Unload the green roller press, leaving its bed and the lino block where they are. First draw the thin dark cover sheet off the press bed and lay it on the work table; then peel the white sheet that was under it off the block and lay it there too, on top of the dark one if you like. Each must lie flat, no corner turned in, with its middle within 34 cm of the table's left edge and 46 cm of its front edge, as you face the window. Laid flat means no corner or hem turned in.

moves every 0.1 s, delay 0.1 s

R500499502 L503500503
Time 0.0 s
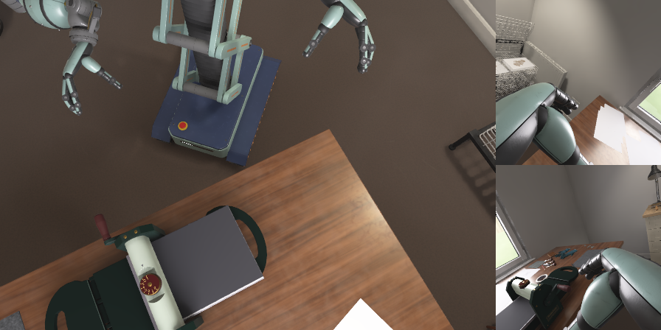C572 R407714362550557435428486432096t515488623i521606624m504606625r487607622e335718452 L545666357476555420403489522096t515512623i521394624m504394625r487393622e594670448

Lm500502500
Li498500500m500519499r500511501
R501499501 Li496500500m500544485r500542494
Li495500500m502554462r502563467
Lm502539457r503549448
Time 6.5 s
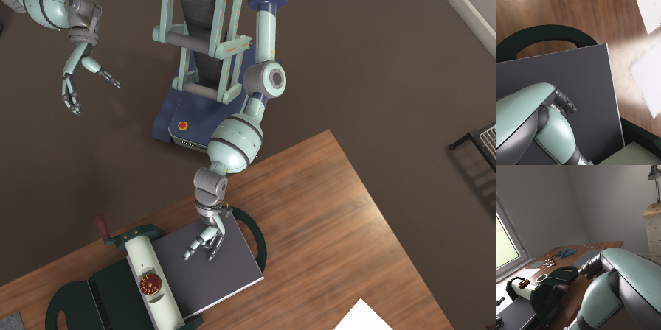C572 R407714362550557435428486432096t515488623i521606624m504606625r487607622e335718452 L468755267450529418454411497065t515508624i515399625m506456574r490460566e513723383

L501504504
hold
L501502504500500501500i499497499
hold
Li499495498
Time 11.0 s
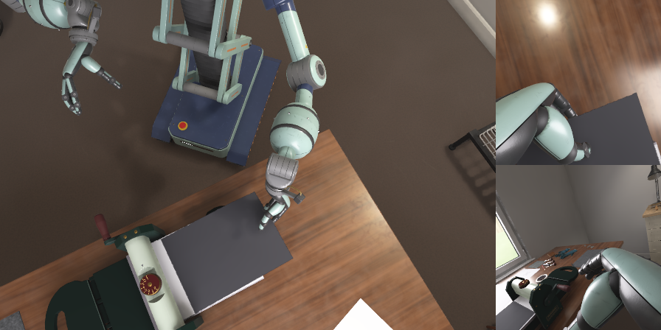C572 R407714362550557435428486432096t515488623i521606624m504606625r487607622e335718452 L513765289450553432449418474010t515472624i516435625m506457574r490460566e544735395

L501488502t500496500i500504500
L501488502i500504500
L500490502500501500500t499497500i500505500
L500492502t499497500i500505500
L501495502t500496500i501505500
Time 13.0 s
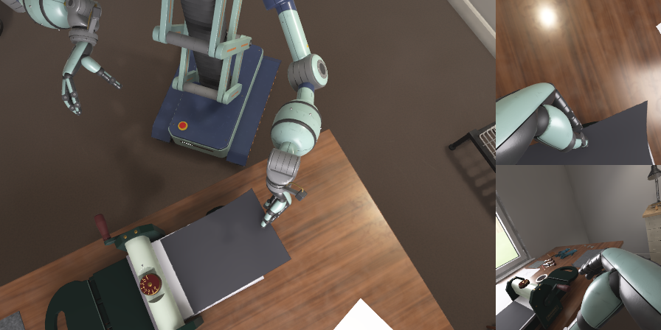C572 R407714362550557435428486432096t515488623i521606624m504606625r487607622e335718452 L513759290449553433449418474000t515461626i517449626m506456570r490460561e544734394

Lm500500497r500500497
Lm500500497r500499497
L502497503m500500497
L506493505m500500497r500499498
L513488508r500499498
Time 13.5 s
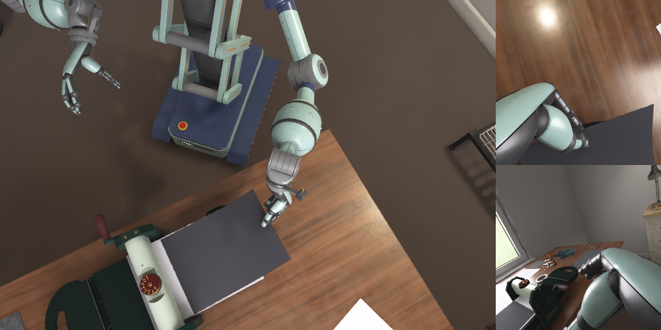C572 R407714362550557435428486432096t515488623i521606624m504606625r487607622e335718452 L514758290449554433449418474000t516462625i518449626m506456565r490458557e545733395

L520482511m500499498r500499499
L529478515499500501500r500499499
L538477518e522490507
L545481520500500501500
L549485521
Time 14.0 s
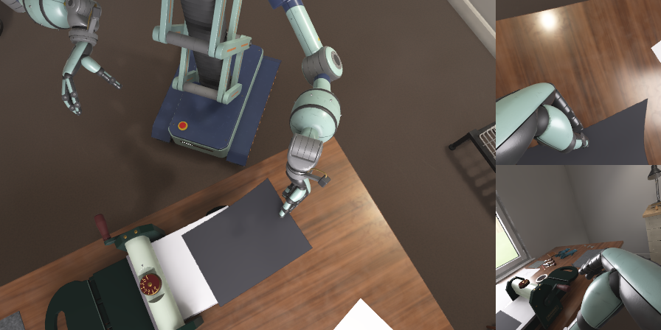C572 R407714362550557435428486432096t515488623i521606624m504606625r487607622e335718452 L530748297449553432449418474000t515462625i518449626m506455563r490457555e558730401

L550493521500500501500
L552498520
L552503520
L550508520500500501500
L548514519t501484495
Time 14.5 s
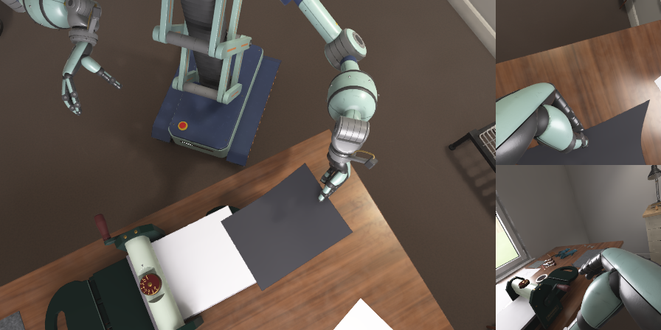C572 R407714362550557435428486432096t515488623i521606624m504606625r487607622e335718452 L556748307448552432450417475000t515461625i518450625m506455563r490457555e573728413

L546522519
L541530518i501513495
L535538516
L526542513e499510507
L518542510499500501500
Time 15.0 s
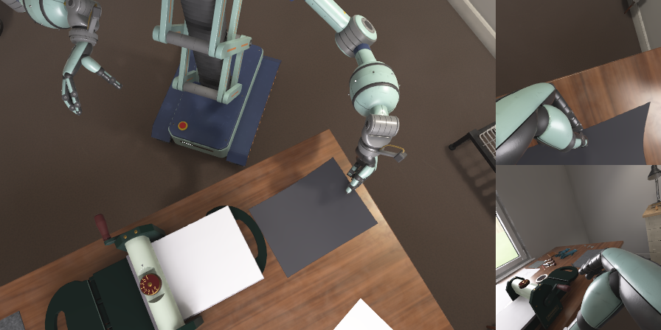C572 R407714362550557435428486432096t515488623i521606624m504606625r487607622e335718452 L575764314448552432451417474000t515460625i517449625m506455563r490457555e580730425

L512536508
L508531506
L506523505t501487495i502511496m500500501r500500501
L503516504t501496498i500501499m500501505r500501505
L502508504t501506499i499490500m500499507r500503507
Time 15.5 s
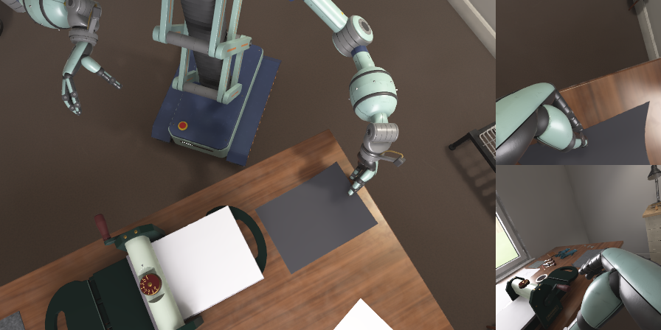C572 R407714362550557435428486432096t515488623i521606624m504606625r487607622e335718452 L579779316447551432452416475000t515462625i517450625m506456565r490458557e578735427

Lt501509499i498483501m500501509r500501506
Lt500510499i498482500m500501507r500501506
L500499502t499506500i499493500m500500502
Lt500502500i500500499m500500501
hold
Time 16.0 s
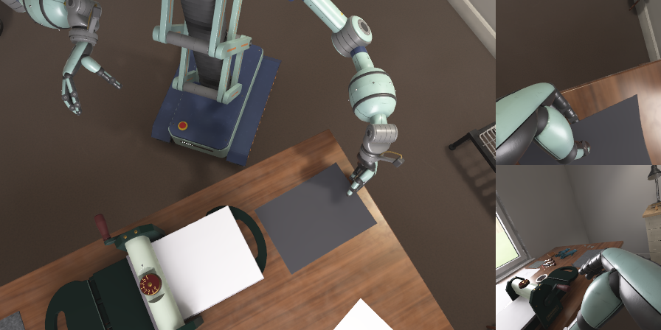C572 R407714362550557435428486432096t515488623i521606624m504606625r487607622e335718452 L580780316448551432451416475011t515471624i515434626m506456573r490460566e578736427

Li500502500
hold
hold
hold
L507499506
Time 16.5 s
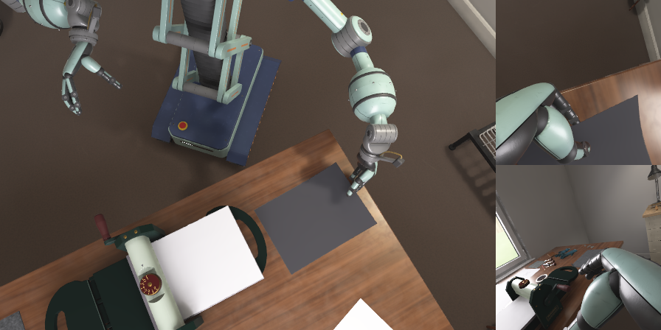C572 R407714362550557435428486432096t515488623i521606624m504606625r487607622e335718452 L580780316448551432451416475010t515471624i515436626m506457574r490460566e578736427

L516497511
L526490516
L529480518
L520464514
L507450508t500502500i500498500
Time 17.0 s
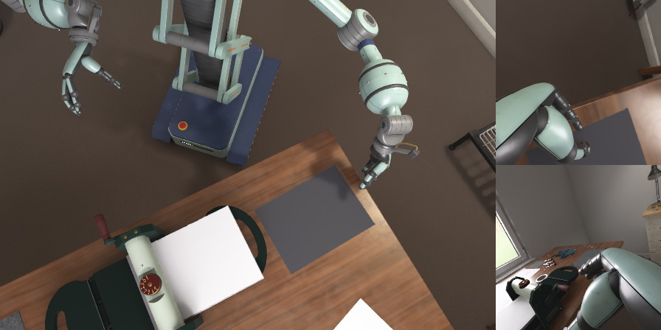C572 R407714362550557435428486432096t515488623i521606624m504606625r487607622e335718452 L590772322448550431452416475009t515471624i515436626m506457574r490460566e583731431

L496444502t500505500i500494500
L488446499t500508500i500491500
L475455493t500510500i500490500
L464466488t500511500i500489500
L455478483t500511500i500489500
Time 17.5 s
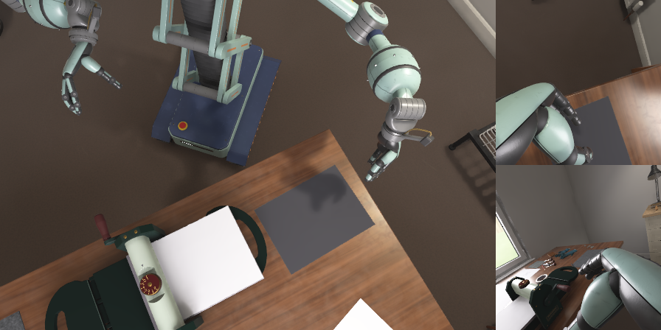C572 R407714362550557435428486432096t515488623i521606624m504606625r487607622e335718452 L581747318448551431451416475027t515482624i515423626m506457574r490460566e585722427

L451487481498500501500t500511500i500489500
L448494480497499501500t500511500i500490500
L448498480496499501500t500511500i500490500
L448499480496499501500t500511500i500490500
L448499481495500501500t500511500i500489499
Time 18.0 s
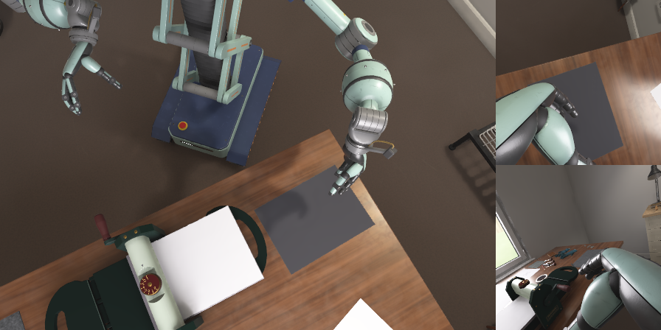C572 R407714362550557435428486432096t515488623i521606624m504606625r487607622e335718452 L555744306448548429452415478054t515500624i515406626m506457574r490460566e575726414

L448499481495500501500i500493499e466510470
L449500480495499501500
L448499479495499500500
L449499480495499500500
L448499480495499501500
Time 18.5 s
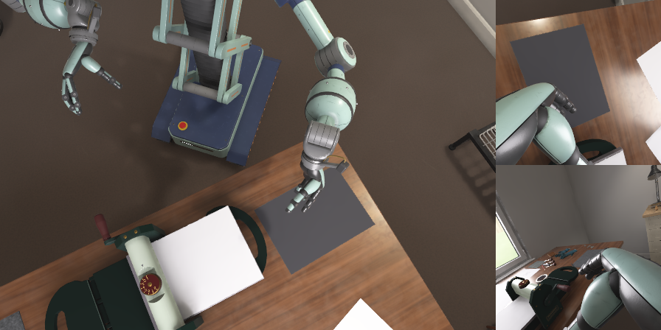C572 R407714362550557435428486432096t515488623i521606624m504606625r487607622e335718452 L528743294449541425452413485064t515508624i515399625m506457574r490460566e560731402

L448499480495499501500
L449499481495499501500
L448500481495499501500
L449502480495499501500
L449504480496499500500e451491479
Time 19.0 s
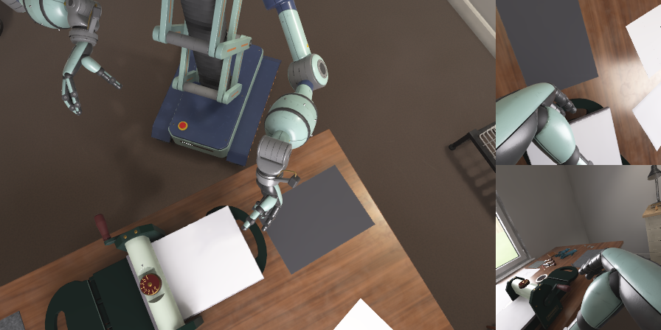C572 R407714362550557435428486432096t515488623i521606624m504606625r487607622e335718452 L500743282449534421454412492064t515508624i515399625m506457574r490460566e540732392

L449506480496499500500
L451508480495499500500
L456511483496500501500
L462513486497500501500
L470513489
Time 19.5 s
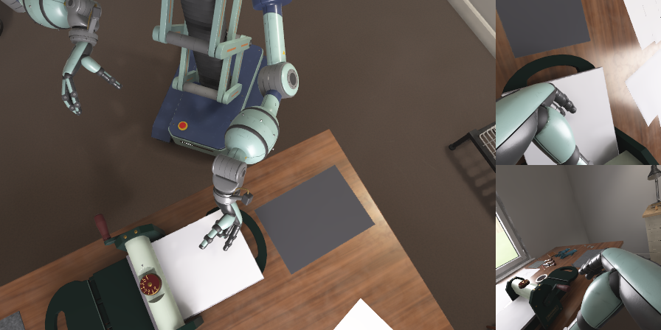C572 R407714362550557435428486432096t515488623i521606624m504606625r487607622e335718452 L476747271450529419454411497064t515508624i515399625m506457574r490460566e519729386

L477512492
L486509496500499500500
L492506500
L497502502
hold
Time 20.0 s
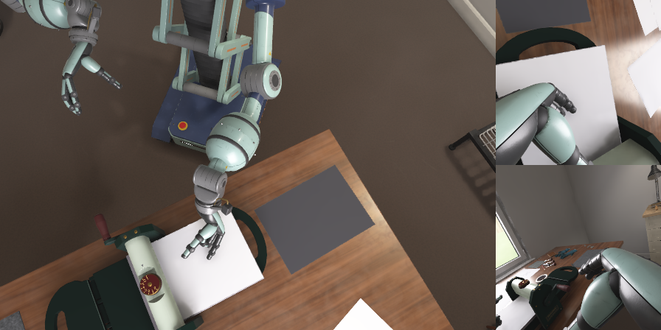C572 R407714362550557435428486432096t515488623i521606624m504606625r487607622e335718452 L468752268450528418454411497064t515508624i515399625m506457574r490460566e510726384

hold
hold
hold
hold
L502499503
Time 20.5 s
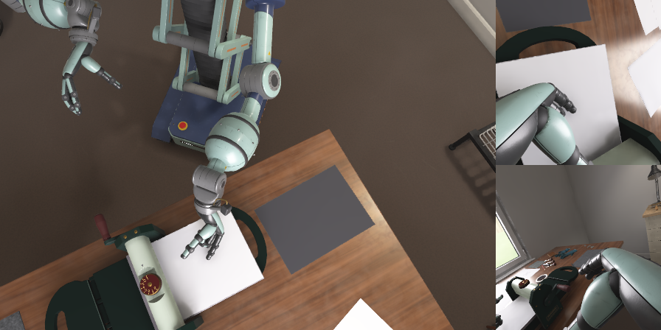C572 R407714362550557435428486432096t515488623i521606624m504606625r487607622e335718452 L468752268450528418454411497064t515508624i515399625m506457574r490460566e510726384

hold
hold
hold
L501503503
L501508504
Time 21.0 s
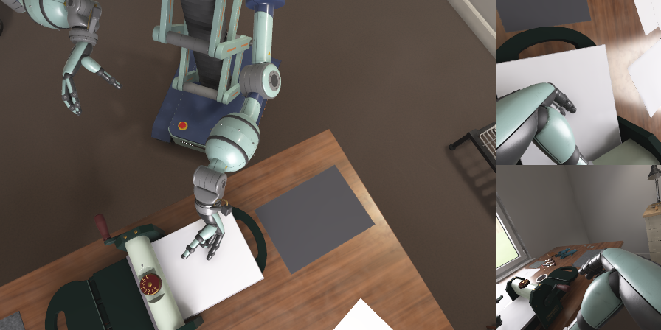C572 R407714362550557435428486432096t515488623i521606624m504606625r487607622e335718452 L468752267450528418454411497064t515508624i515399625m506457574r490460566e510726384

L504509505
L509505507
L519501511
L527501516
L533500518e525509505
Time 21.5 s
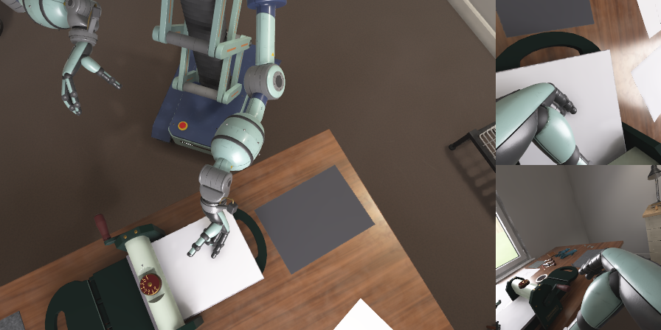C572 R407714362550557435428486432096t515488623i521606624m504606625r487607622e335718452 L474755271450528418454411497063t515508624i515401625m506457574r490460566e517731387

L536499519
L535499518i499496499
L533498518t500498500i499501500e515512509
L534492517502501500500t500494500i500505500e512507507
L537486517504501499500t500492500i500509500
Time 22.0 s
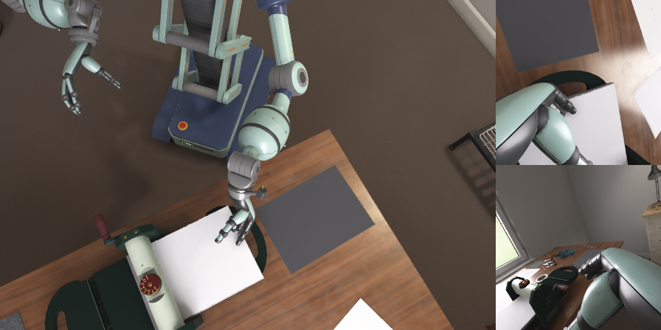C572 R407714362550557435428486432096t515488623i521606624m504606625r487607622e335718452 L492755279450529418454411496059t515505624i515403626m506457574r490460566e533739393

L542487517506501499500t500490500i500510500
L544496519509501498500t500490500i500510500
L545505519512501498500t500489500i500511500
L543510518512502498500t500489500i500511500
L537515516511502498500t500490500i500510500
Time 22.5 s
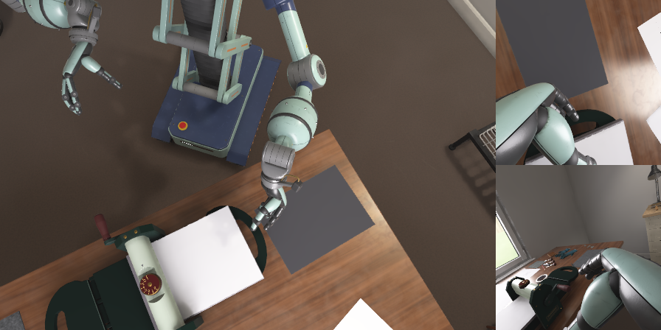C572 R407714362550557435428486432096t515488623i521606624m504606625r487607622e335718452 L514755288449543425451414483034t515488625i515420626m506457574r490460566e546736397

L530516514510501498500t500491500i500504500
L521513510508501499500t500498500i500503500
L514509507505501499500t500498500
L506505504i500505499
L502501503t501493499i501509499m500500498r500500498
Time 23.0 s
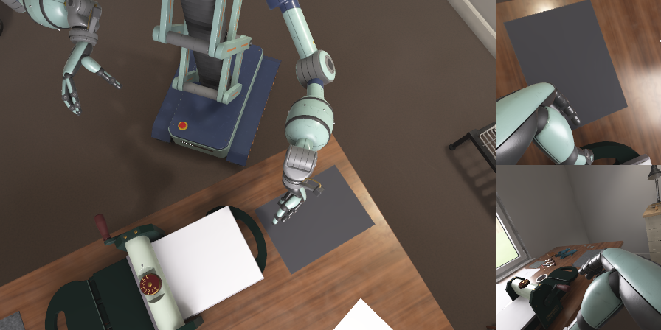C572 R407714362550557435428486432096t515488623i521606624m504606625r487607622e335718452 L524761293449553432449418474024t515481625i515427625m506457574r490460566e550736399

Lt500499500i500501500m500500501r499500500
Li500497500m500500501r500500501
Lr500500501
hold
hold
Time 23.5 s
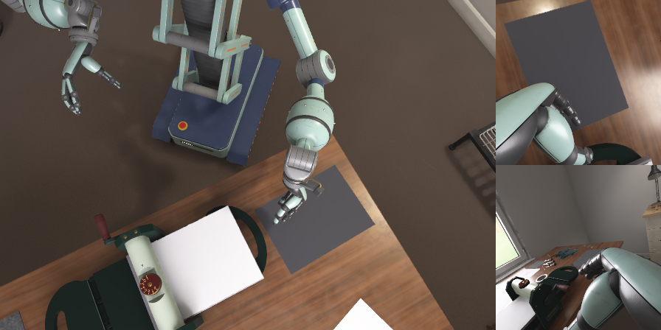C572 R407714362550557435428486432096t515488623i521606624m504606625r487607622e335718452 L524761293449553432449418474023t515480625i515427625m506457574r490460566e550736399

L500499502
hold
hold
L498495501499500501500t500503500i500496501
L494489500498499501500t500507500i500493501
L488481497496499501500t500510500i500490500e488493490
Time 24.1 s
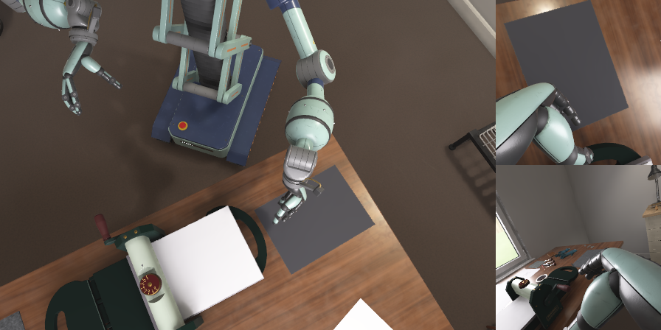C572 R407714362550557435428486432096t515488623i521606624m504606625r487607622e335718452 L523760292449552432449418475026t515482625i515424626m506457574r490460566e550735399

L482476495494499501500t500511500i500490500e485492487
L475475492493499501500t500511500i500489500e480492485
L468478489494499501500t500511500i500490500
L463484486494499501500t500511500i500490500
L461490485494499502500t500511499i500490499
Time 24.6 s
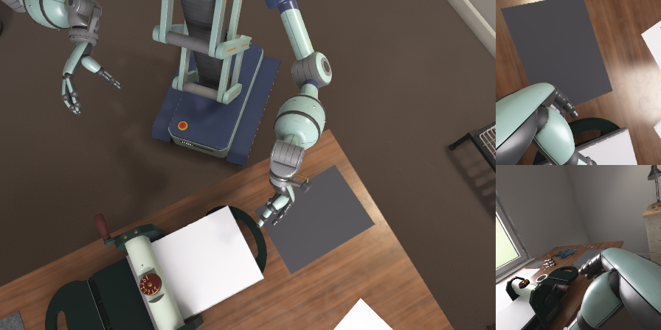C572 R407714362550557435428486432096t515488623i521606624m504606625r487607622e335718452 L511749287450545426451415482051t515499625i515407626m506457574r490460566e543733394

L461496486493499502500
L461498485493499501500
L461499485493499501500t500501500
L460500485494499501500
L460503486494499502500
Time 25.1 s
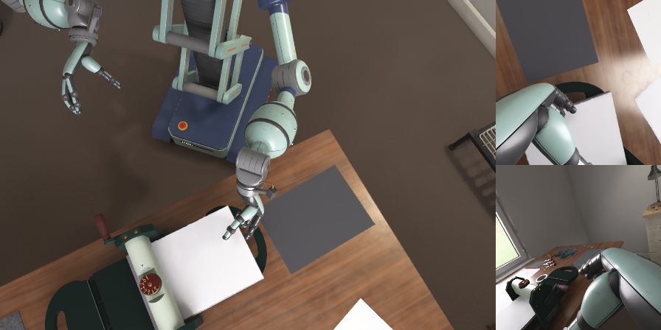C572 R407714362550557435428486432096t515488623i521606624m504606625r487607622e335718452 L490747278450535421453412491064t515508624i515399625m506457574r490460566e527732389

L461505486494499502500
L467508487
L471510489498500500500
L477510493
L484509496
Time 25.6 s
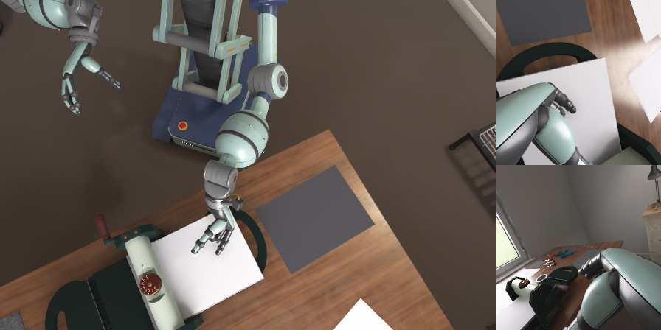C572 R407714362550557435428486432096t515488623i521606624m504606625r487607622e335718452 L472751269450529418454411497064t515508624i515399625m506457574r490460566e512729385

L493509500
L498508502
L502509504
L501505504
L501504504
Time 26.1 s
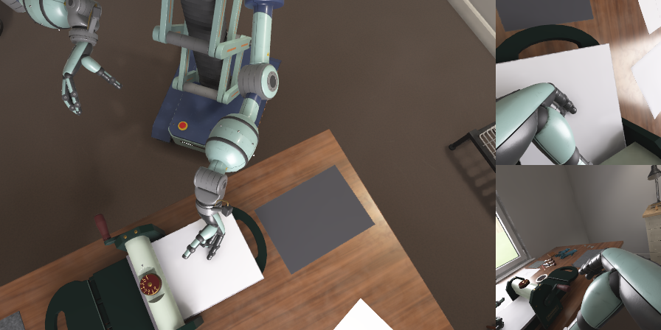C572 R407714362550557435428486432096t515488623i521606624m504606625r487607622e335718452 L468756268450528418454411497063t515508624i516402626m506457574r490460566e509728385

Li499495499
hold
Li498493498
L501502503
L504502505i498492497
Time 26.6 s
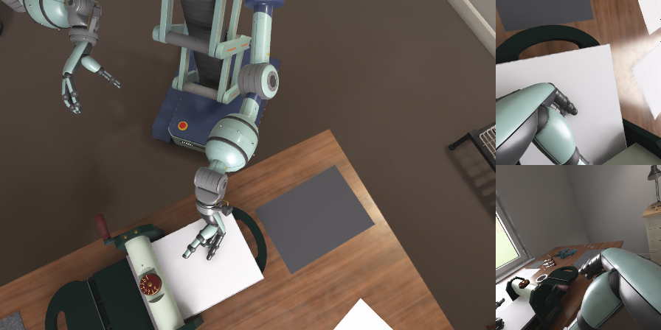C572 R407714362550557435428486432096t515488623i521606624m504606625r487607622e335718452 L468756268450528418454411497062t515508624i515403626m506457574r490460566e509728385

L509502507i498491497
L518503511
L528502515i499488496e520507504
L535502518
L539502519i500487495
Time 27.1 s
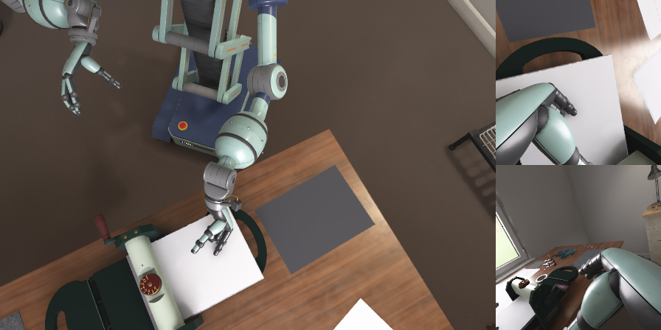C572 R407714362550557435428486432096t515488623i521606624m504606625r487607622e335718452 L477756273450528418454411498062t515508624i514403626m506457574r490460566e520734388

L536503519i500487495
L535502518t500497501i500493498
L537495518502500500500t500493500i500500499
L540488518504500499500t500491500i500504499
L544488518507501499500t500490500i500509500
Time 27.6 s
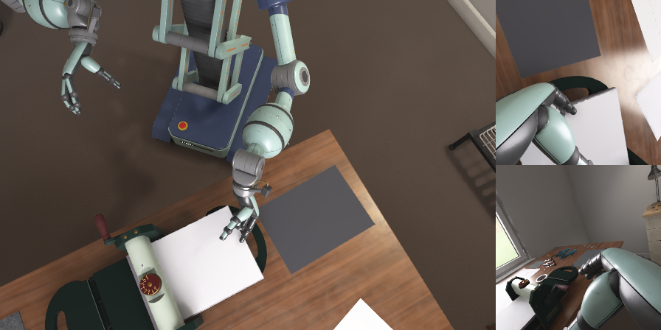C572 R407714362550557435428486432096t515488623i521606624m504606625r487607622e335718452 L495754281450530419454411496055t515501625i515404626m506457574r490460566e536739395

L546496519510501498500t500490500i500510500e522488500
L546505519512502498500t500489500i500511500
L543511518512502498500t500490500i500510500
L538514516511501498500t500490500i500510500
L530514514510501498500t500501500i500502500
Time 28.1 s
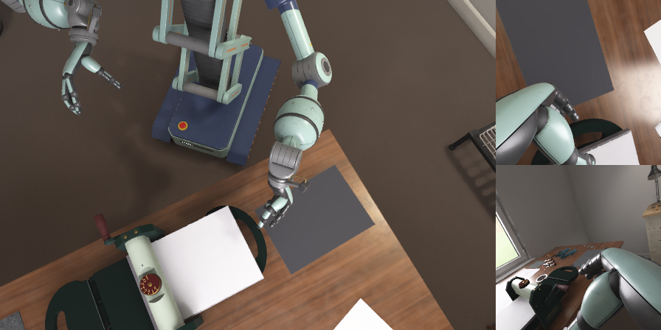C572 R407714362550557435428486432096t515488623i521606624m504606625r487607622e335718452 L517758290450547427451415480031t515485625i515421626m506457574r490460566e549736398

L521511510507501499500t501497499i501505499m500500499r500500499
L514509507505501499500t500501500i500502500m500499500r501500500
L507506504t500497500i500505500m500499500r501500500
Lt500496500m500500501r500500501
Lt500495500i500504500m500501500r499500500
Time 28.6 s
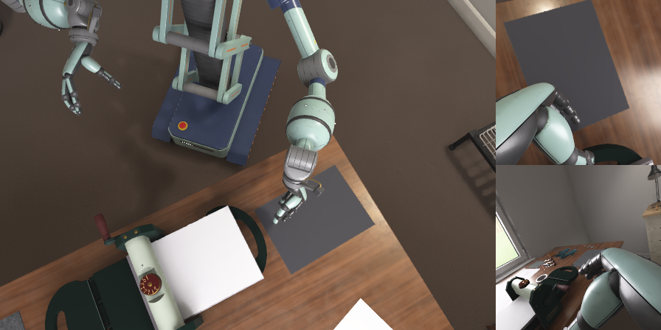C572 R407714362550557435428486432096t515488623i521606624m504606625r487607622e335718452 L524762293449553432449418474026t515483624i515426625m506456574r491460566e552735399

Lt500499500i500501500
L500498502t500502500i500497500
L498496502500501499500t500506500i500493500
L495493501499504497500t500508500i500490500
L490488499498507494500t500510500i500489500
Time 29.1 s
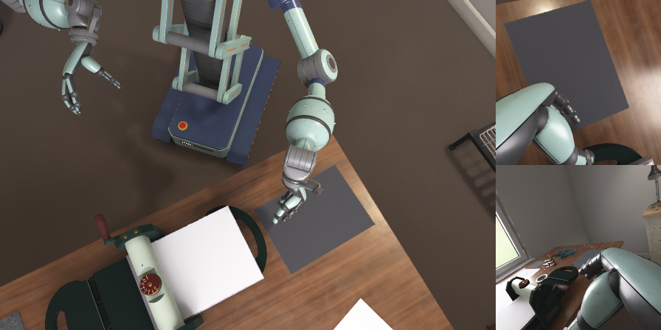C572 R407714362550557435428486432096t515488623i521606624m504606625r487607622e335718452 L523761293449554433447419475032t515486624i515420626m506457574r490460566e551735399

L485484498498510492500t500511500i500489500
L479482497498513490500t500511500i500490500
L474482495497514489500t500511500i500490500
L470485494497515489500t500511500i500490500
L467488493497515489500t500508500i500493500
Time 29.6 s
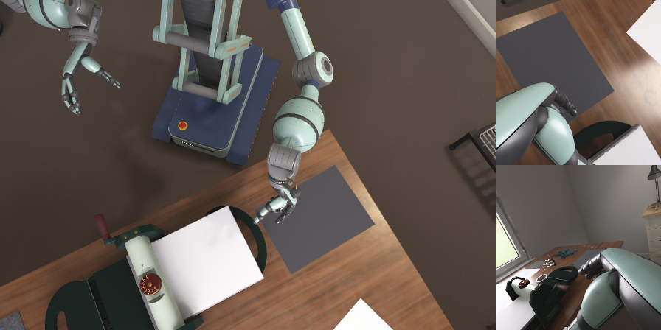C572 R407714362550557435428486432096t515488623i521606624m504606625r487607622e335718452 L511754290445561443430429493059t515504625i515402626m506457574r490460566e545730393

L466492493497514489500
L466496492497514489500
L466498492497514489500
L466498492496514489500e466486485
L466498493496514489500e466485486
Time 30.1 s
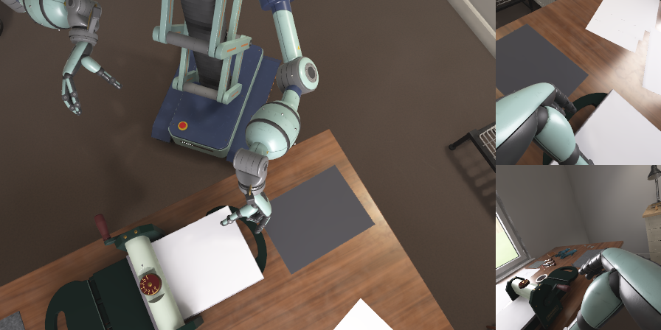C572 R407714362550557435428486432096t515488623i521606624m504606625r487607622e335718452 L493752285445570454418445516064t515508624i515399625m506457574r490460566e533725387

L467499492497514489500
L466501492497515489500
L466503492497515489500
L468507493497514489500
L471509493497514489500
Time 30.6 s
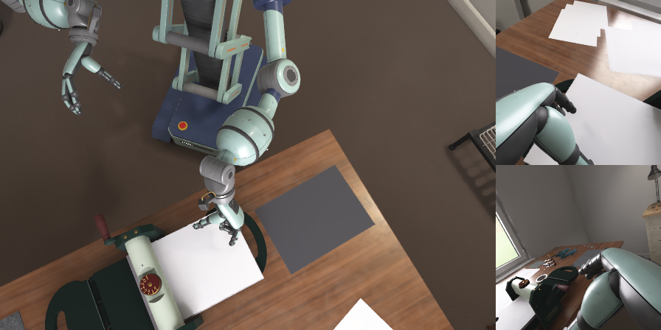C572 R407714362550557435428486432096t515488623i521606624m504606625r487607622e335718452 L475754280449579465416464541064t515508624i515399625m506457574r490460566e519720382

L475511493497513490500
L480510495497512491500
L485510498498509494500
L490508500498505496500
L496508503499502498500
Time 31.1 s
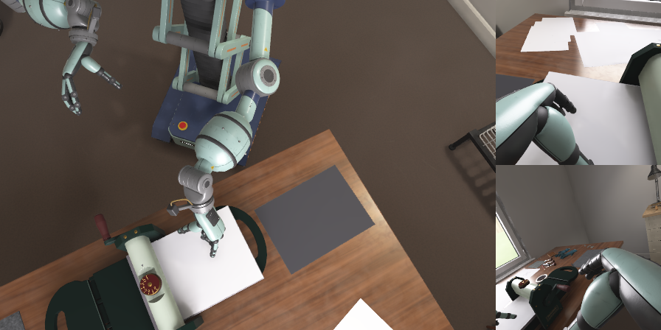C572 R407714362550557435428486432096t515488623i521606624m504606625r487607622e335718452 L465760276455584471421477557064t515508624i515399625m506457574r490460566e507717381

L499508505
L502507506
L501505506
L502502506
hold
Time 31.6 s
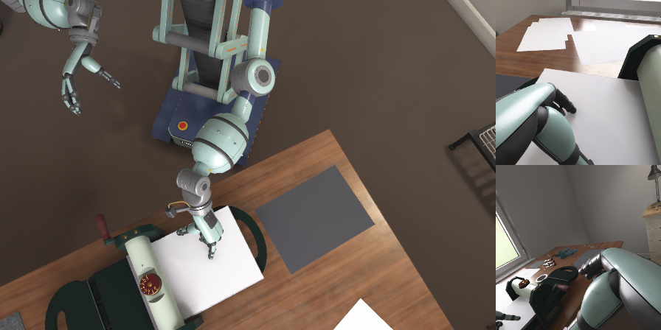C572 R407714362550557435428486432096t515488623i521606624m504606625r487607622e335718452 L465763276455585471421478558064t515508624i515399625m506457574r490460566e505718382

hold
hold
L501502506500500496500
L499504507500500491500
L499505508500500490500i500499500
L501503509500500494500i500499500
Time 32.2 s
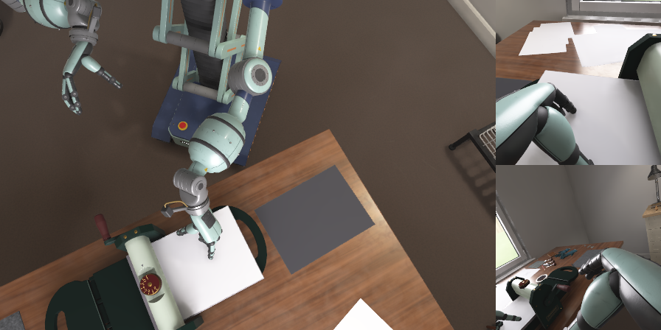C572 R407714362550557435428486432096t515488623i521606624m504606625r487607622e335718452 L464764275463588470420486558064t515508624i515399625m506457574r490460566e500716382

L506502508
L512502510
L518502513
L521501514i498498499
L515501510
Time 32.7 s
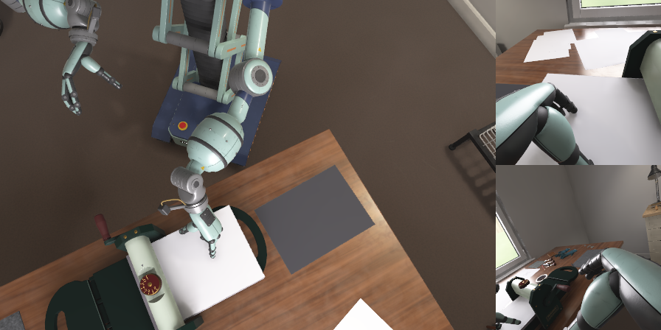C572 R407714362550557435428486432096t515488623i521606624m504606625r487607622e335718452 L468765278466589469420490558064t515508624i517400626m506457574r490460566e509721382

Li497498499
Li497498499
L503501504501499500500
Li497498499
L505501505
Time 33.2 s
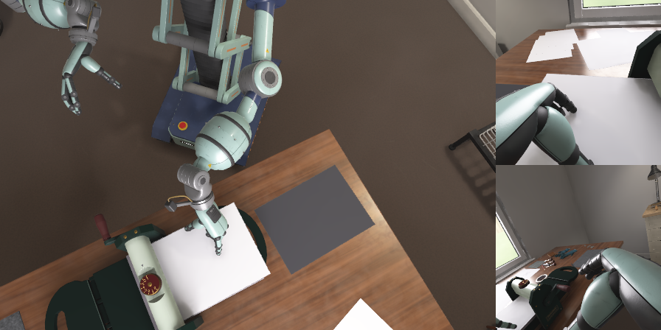C572 R407714362550557435428486432096t515488623i521606624m504606625r487607622e335718452 L470765279466589469420490559064t515508624i516399625m506457574r490460566e510721382

L510501508i496498499
L516501510
L524501513
L530501515i498500500
L534501517
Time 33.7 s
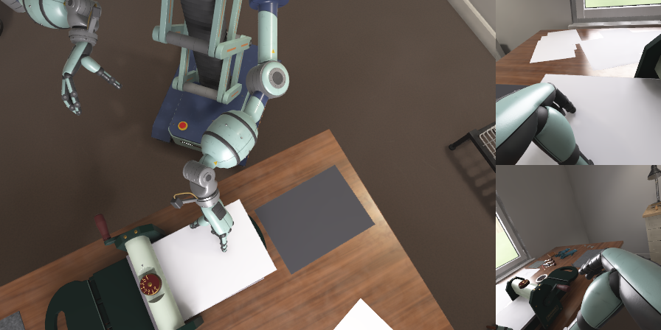C572 R407714362550557435428486432096t515488623i521606624m504606625r487607622e335718452 L476765282466589469420490558065t515508624i514398625m506457574r490460566e521725384

L533500517501499501500t500499500i499501500
L533493513501495505500t500495500i500504500
L531485509502491509500t500492500i501507500
L529482507502488512500t500491500i501509500
L527485507502486513500t500490500i500509500
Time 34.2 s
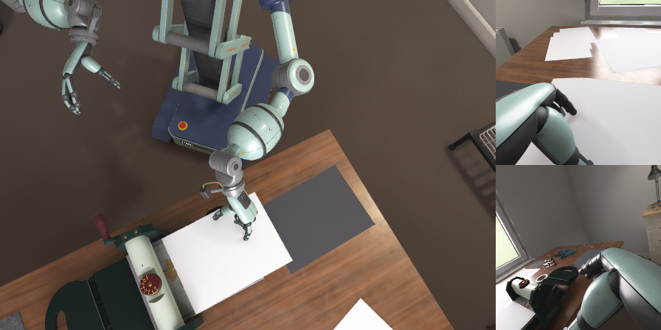C572 R407714362550557435428486432096t515488623i521606624m504606625r487607622e335718452 L492761288462586467416482551054t515501625i515406625m506457574r490460566e536728388

L527489506502485513500t500490500i500510500
L526491506502485514500t500489500i500510500e505496500
L524494506502486514500t500490500i500511500
L524495506502486514500t500491500i500506500
L522498506502486513500t500498500i500505500
